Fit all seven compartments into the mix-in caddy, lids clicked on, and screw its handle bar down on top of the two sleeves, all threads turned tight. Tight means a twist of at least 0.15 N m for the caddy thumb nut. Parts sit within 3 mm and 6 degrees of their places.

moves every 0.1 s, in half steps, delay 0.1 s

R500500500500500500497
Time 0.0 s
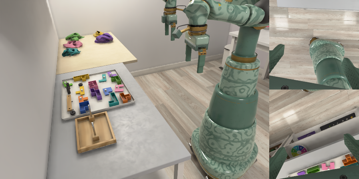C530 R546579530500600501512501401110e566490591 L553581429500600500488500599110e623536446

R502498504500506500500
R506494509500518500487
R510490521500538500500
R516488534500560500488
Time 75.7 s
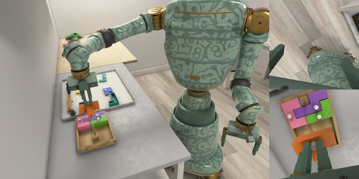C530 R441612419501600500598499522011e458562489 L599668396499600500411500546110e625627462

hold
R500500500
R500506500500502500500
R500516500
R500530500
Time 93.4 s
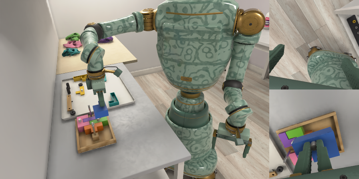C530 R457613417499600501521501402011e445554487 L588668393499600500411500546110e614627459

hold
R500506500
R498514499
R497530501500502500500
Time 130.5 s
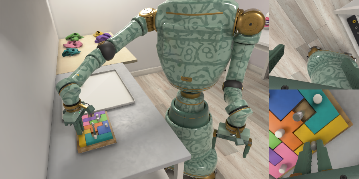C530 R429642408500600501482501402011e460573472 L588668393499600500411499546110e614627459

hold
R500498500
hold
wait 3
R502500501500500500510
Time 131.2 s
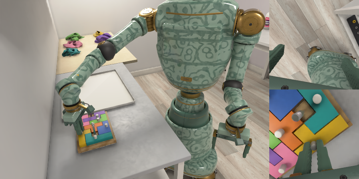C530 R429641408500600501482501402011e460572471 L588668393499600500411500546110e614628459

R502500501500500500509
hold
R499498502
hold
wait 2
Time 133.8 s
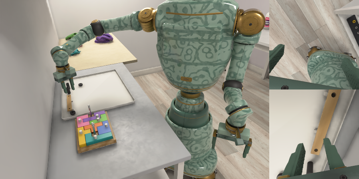C530 R395634492500600500429500430036e440560542 L588668393499600500411499546110e614628459

R455504609502522501500
R456502607502522501500
R460502601500522500500
R464504591500520500500
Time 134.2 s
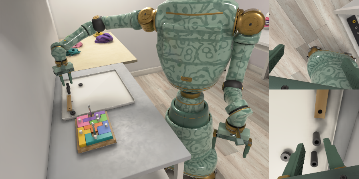C530 R385635514499600501418500442036e442555550 L588668393499600500411499546110e614628459

R473504566500514500500
R484502539502508501500
R492500519
hold
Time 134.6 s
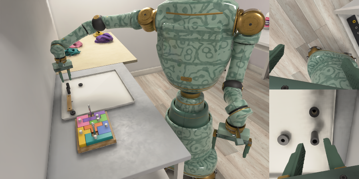C530 R380636527499600501413500450036e443555551 L588668393499600500411499546110e614628459

hold
hold
R501502498
R499508497
R499518497
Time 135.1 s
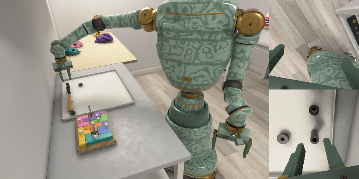C530 R380636527499600501414500450036e443555551 L588668393499600500411500546110e614628459

R501526498
R500530500
R500530500
R501522498
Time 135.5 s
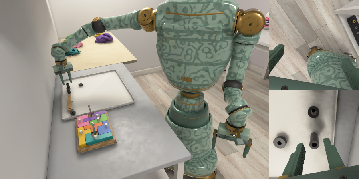C530 R379641527499600501414500450036e442558549 L588668393499600500411500546110e614628459

R502512501
R502504501
hold
R500500500498498499464
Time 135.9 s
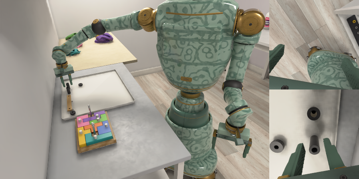C530 R380645527499600501414500450036e442560548 L588668393499600500411500546110e614628459

hold
R500500500500500500500
R500498500
hold
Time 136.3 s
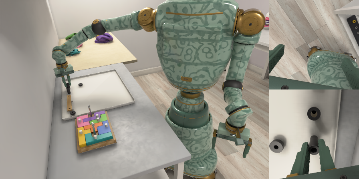C530 R379645526500600501414500449018e442560547 L588668393499600500411500546110e614628459

hold
hold
R502470501
R501438498
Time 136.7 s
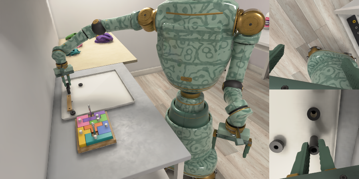C530 R380644526500600501414500449018e442560547 L588668393499600500411500546110e614628459

R507414490
R514410476
R527422451
R540442428
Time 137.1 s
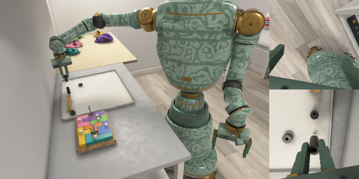C530 R381627523499600501414500449018e443552553 L588668393499600500411500546110e614627459

R549458410
R553468401
R555476398
R555482398
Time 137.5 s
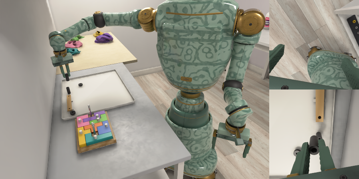C530 R392618504499600501414500449018e444550553 L588668393499600500411500546110e614628459

R555484398
R557486399
R555488398
R554492399
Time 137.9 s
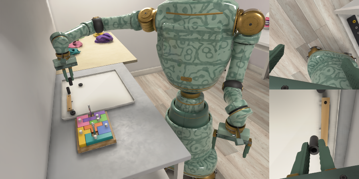C530 R404615482499600501414500449018e441556545 L588668393499600500411500546110e614628459

R554492399
R557492399
R557492399
R554492399
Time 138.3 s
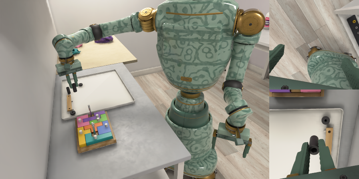C530 R415614460499600501414500449018e439563530 L588668393500600500411500546110e614628459

R554492399
R555492398
R555494398e513496408
R556496400e518490407
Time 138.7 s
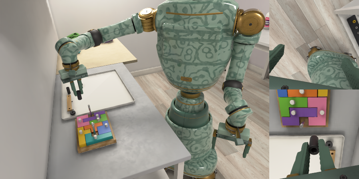C530 R427613438500600501414500449018e440566511 L588668393500600500411500546110e614628459

R554496399e525486407
R555498402e532486408
R552502407e537484412
R545508417
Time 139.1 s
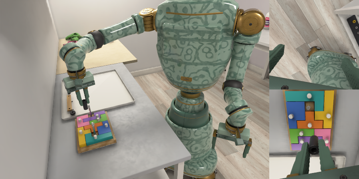C530 R439612417499600502414500449018e445563490 L588668393500600500411500546110e614627459

R533516438
R521524464
R510518485
hold
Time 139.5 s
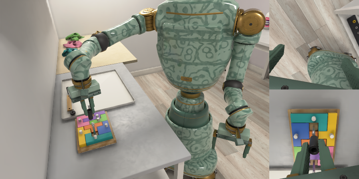C530 R445616406499600501414500449018e453563477 L588668393499600500411500546110e615627459

hold
R499500502
hold
hold
R502502501501502498500
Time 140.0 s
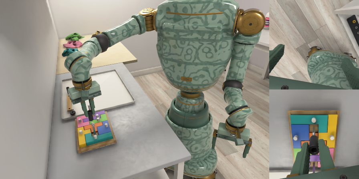C530 R445616405499600501414500449018e453563477 L588668393499600500411499546110e615627459

R502508501
R500510500
R500510500
R502510501
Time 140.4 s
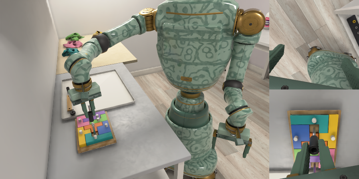C530 R445618405500600501413501450018e454564476 L588668393499600500411499546110e614627459

R502510501
R500510500
R500510500
R502510501
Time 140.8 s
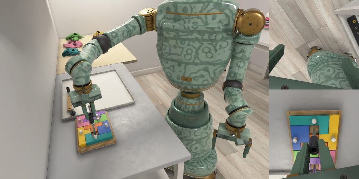C530 R445620405500600501413501450018e454565476 L588668393499600500411499546110e614627459

R502510501
R500514500
R500510500
R502510501
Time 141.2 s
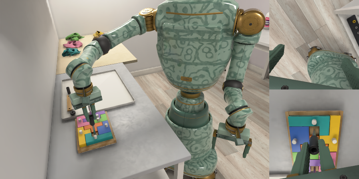C530 R445623405500600501413501450018e454567476 L588668393499600500411500546110e614627459

R502510501
R500510500
R500510500
hold
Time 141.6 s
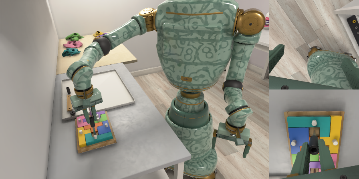C530 R445625405500600501413501450018e455568476 L588668393499600500411500546110e614627459

R500500500
hold
hold
hold
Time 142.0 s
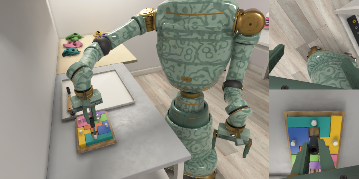C530 R445625405500600502413501450018e455568476 L587668393499600500411500546110e614627459

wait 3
R500500500
R502504501497498501500
hold
hold
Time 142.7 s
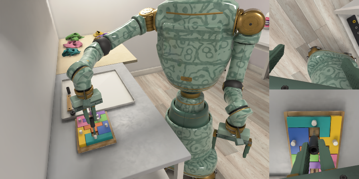C530 R445625406500600501414500450018e454568477 L588668393499600500411499546110e614627459

hold
R500502500
R500506500
R502516501
R502522501
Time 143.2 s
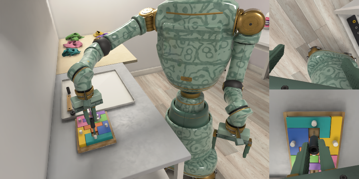C530 R445626406500600500414500449018e454569477 L588668393499600500411500546110e614627459

R500528500
R500532500
R500530500
R502526501
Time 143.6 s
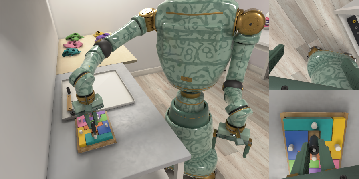C530 R445632406500600500414500449018e456572477 L588668393499600500411500546110e614627459

R502518501
R500510500
R500506500502500501500
R502506501
